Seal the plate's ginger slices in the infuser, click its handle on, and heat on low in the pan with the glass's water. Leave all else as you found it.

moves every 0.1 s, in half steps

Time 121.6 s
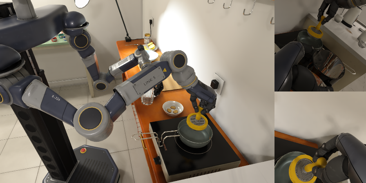C536 R560612375504600499599496484005t516534624i524554625m507553624r489543556l478542551e471585336 L513618420461541417409500542061t517491624i521416625m504415625r488416622l473422609e445643479

hold
hold
Lt503461491r500505500
hold
hold
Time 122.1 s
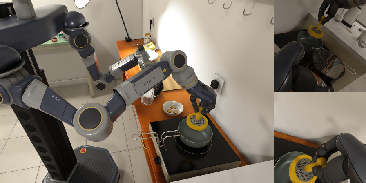C536 R560612375504600499599496484005t516534624i524554625m507553624r489543556l478542551e471585336 L513618420461541417409500542061t518491624i521416625m504415625r487417622l473422609e445643479

R496520505502498499500
R495542507
R495550503
R496546502
R496544500
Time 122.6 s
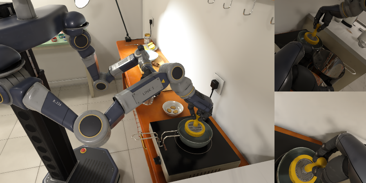C536 R560622376504600500599496484005t516534624i524554625m507553624r489543556l478542551e469591336 L513618420461541417409500542061t518491624i521416625m504415625r487417622l473422609e445643479

R496544500
R497540499
R498536501
R498520501e500502500
Re502496499
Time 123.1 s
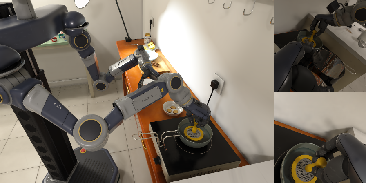C536 R560631376505600500599495485005t516533624i524554625m507552624r489543556l478542551e467596336 L513618420461541417409500542061t518491624i521416625m504415625r487417622l473422609e445643479

hold
hold
hold
R497498499500500500500
hold
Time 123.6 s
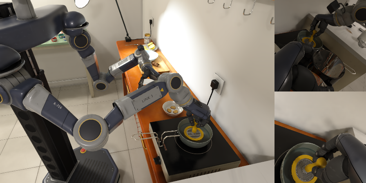C536 R560631376505600500599495485005t516533624i524554625m507552624r489543556l478542551e467596336 L513618420461541417409500542061t518491624i521416625m504415625r487417622l473422609e445643479

hold
Lt501461491
R497498499
hold
hold
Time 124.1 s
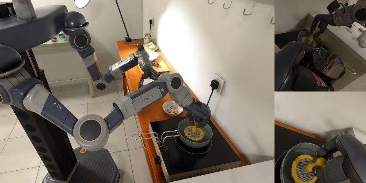C536 R560631376505600500599495485005t516533624i524554625m507552624r489543556l478542551e467596336 L513618420461541417409500542061t517491624i521416625m504415625r487417622l473422609e445643479

hold
Rt500516495i497492497m498491495
Rt500507498i499497499m499496498
Rt500499500i501500500m501500500
Rt501498500i501501500m501502500
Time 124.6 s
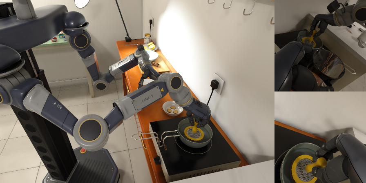C536 R560631376505600500599495485006t516533624i525555625m507553624r489543556l478542551e467596336 L513618420461541417409500542061t517491624i521416625m504415625r487417622l473422609e445643479

Rt500497500i500503500m501503500
Rt500496500i500504500m500504500
Rt499491500i500512500m501514501r500499502l500499501
Rt499487500i499517500m500519501r500498506l501498505
Rt499492500m499515501r500500505l500499503
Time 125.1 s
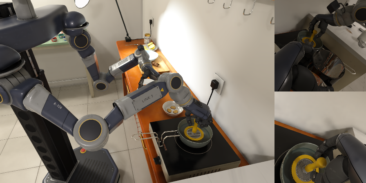C536 R560631376505600500599495485029t516523624i525567625m508567625r490541558l478541553e467596336 L513618420461541417409500542061t517491624i521416625m504415625r487417622l473422609e445643479

Rr500499503l501498505
Rr500500502l500499504
Rr500500502
Rr500500502
R497486499r500500502l501500501
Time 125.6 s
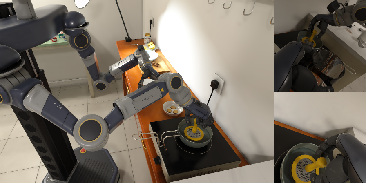C536 R560631376505600500599495485040t515519624i524574625m507574625r490541563l478539558e467596336 L513618420461541417409500542061t517491624i521416625m504415625r487417622l473422609e445643479

R496468497501500502500r500500502l501500501
R492452498r500500502
R486442499
R482446496r500499501
R481458494
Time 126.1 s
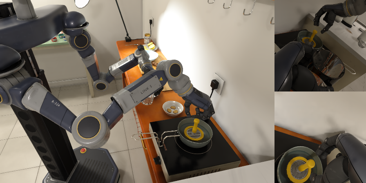C536 R557618376504600500599496485040t515519624i524574625m507574625r490541566l479539559e468591334 L513618420461541417409500542061t517491624i521416625m504415625r487417622l473422609e445643479

R486474496
hold
R496498500
hold
hold
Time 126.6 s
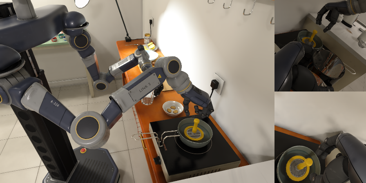C536 R556616376504600500599496484040t515519624i524574625m507574625r490540566l479539559e468590333 L513618420461541417409500542061t517491624i521416625m504415625r487417622l473422609e445643479

B497504504
B491514514
Lt500461491i500523497 B484526526
R496494514 B477537537
B471544544
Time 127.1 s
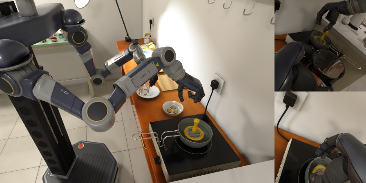C536 R555617398504600501600496492040t515519624i524574625m507574625r490540566l479539559e471590351 L509618439468541415407500535061t517491624i521416625m504415625r487416622l473422609e437643494

B468548548
B469547548
B471544545
B475538539
B481529529
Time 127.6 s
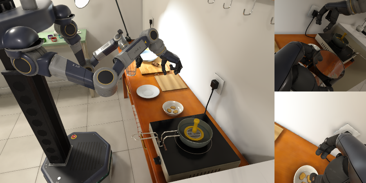C536 R544616459504600501599496511040t515519624i524574625m507574625r490540566l479539559e470590392 L491618491484541410402500517061t516491624i521416625m504415625r487416622l473422609e412643528

B489517518
hold
hold
hold
L496498501t502461491
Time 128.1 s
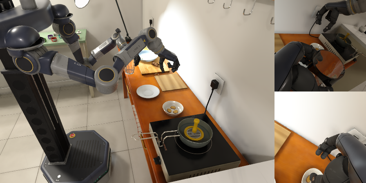C536 R543617463503600501599497512040t515519624i524574625m507574625r490540566l479539559e470590399 L489618494486541410401500516061t516491624i521416625m504415625r487416622l473422609e408643533

hold
hold
hold
hold
hold
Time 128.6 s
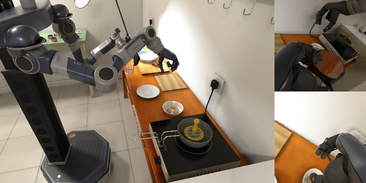C536 R543616464504600501599496512040t515519624i524574625m507574625r490540566l479539559e470590400 L489618495486541410401500515061t516491624i521416625m504415625r487416622l473422609e407643533

hold
hold
Re497518515
Re494534526 Lt503460491m500512498r501505499
Re490538529
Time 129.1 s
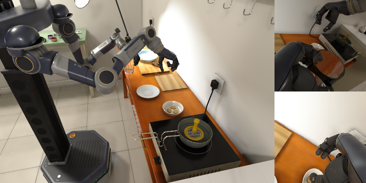C536 R542616464504600501599496512040t515519624i524574625m507574625r490540566l479539559e469594402 L489618495486541410401500516061t517491624i521416625m504415625r488416622l473422609e407643533

Re491534531
Re491530531
hold
hold
hold
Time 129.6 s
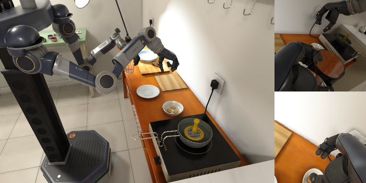C536 R543616464504600501599496512040t515519624i524574625m507574625r490540566l479539559e467600407 L489618495486541410401500516061t517491624i521416625m503415625r488417621l473422609e407643533

R485494471500498492500t500505500i500494500m500495500
R473490436499498486500i500490500
R463488408499498480500t500505500i500496500m500495500
R457486393501496475500t500504500i500495500m500495500
R456486385499494476500t500504500m500495500
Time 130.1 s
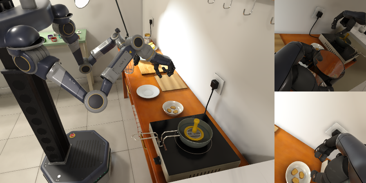C536 R535613443521598501597479515026t515526624i524566625m507567625r490540566l479539559e458612392 L489618495486541410401500516061t517491624i521416625m503415625r488417621l473422609e407643533

R453488383499494478500t500504500
R454490385499496480500t500503499
R456492385499496478500t500509498i499496499m499495499r500500498l500500498e410550448
R456494385499496478500t500502500i500499500m500499500r500500501l501500500e402548458
R454496385499496480500t500506499i499497499m500497499r500500499l500500499
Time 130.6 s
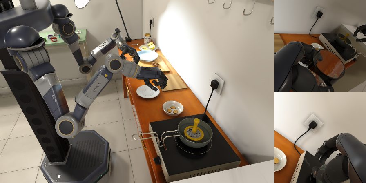C536 R524611414540592502590460519014t515533623i523562625m506562625r490540565l479539558e433627376 L489618495486541410401500516061t517491624i521416625m503415625r488417621l473422609e407643533

R454500385499496478500t500496501i500502500m500503500r500500501l500500501
R456504385499496478500i500502501
R456508387499496478500r500500501
R456512387499496476500
R456520387498496474500
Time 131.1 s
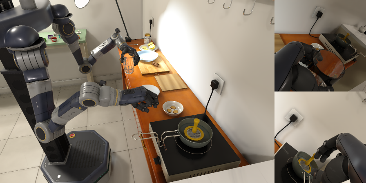C536 R513612382560580503578441522020t515529624i523564626m506565625r490540566l478539559e407639380 L489618495486541410401500516061t517491624i521416625m503415625r488417621l473422609e407643533

R456528389498494474500
R457540393498494472500
R459554399497494470500
R464572412499494467500
R472590429498494466500
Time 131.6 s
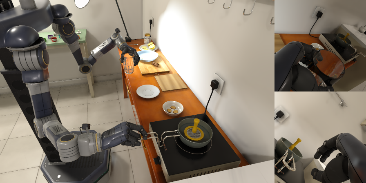C536 R502628351581558506554420527020t515529624i523564626m506565625r490540566l478539559e398643390 L489618495486541410401500516061t517491624i521416625m503415625r488417621l473422609e407643533

R482606455496494466500e498502509
R490616482497494468500e504498499
R499616504498496472500e513498493
R504604520499496478500
R504578520498498484500
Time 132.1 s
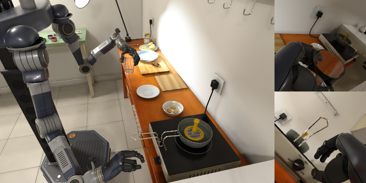C536 R501655349593535510531410529020t515529624i523564626m506565625r490540566l478539559e400643390 L489618495486541410401500515061t517491624i521416625m503415625r488417621l473422609e407643533

R504552516498498490500
R502526510
R499506504500500500500
hold
hold
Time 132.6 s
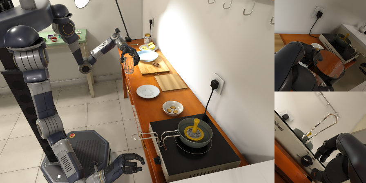C536 R502662351595531510527408530020t515529624i523564626m506565625r490540566l478539559e402642388 L489618495486541410401500516061t517491624i521416625m503415625r488417621l473422609e407643533

hold
hold
R500500502
R501500504
hold
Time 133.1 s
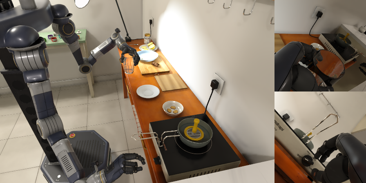C536 R502662352594531510527409530020t515529624i523564626m506565625r490540566l478539559e403642388 L489618495486541410401500516061t517491624i521416625m503415625r488417621l473422609e407643533

R498498502
hold
hold
R518494508
R540492514
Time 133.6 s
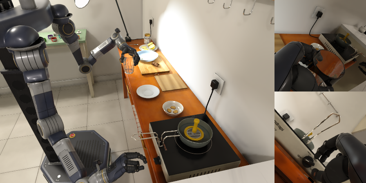C536 R504662352594531510527409530020t515529624i523564626m506565625r490540566l478539559e403642388 L489618495486541410401500516061t517491624i521416625m503415625r488417621l473422609e407643533

R546494514
R541498511
R537498508
R530498507
R517496504
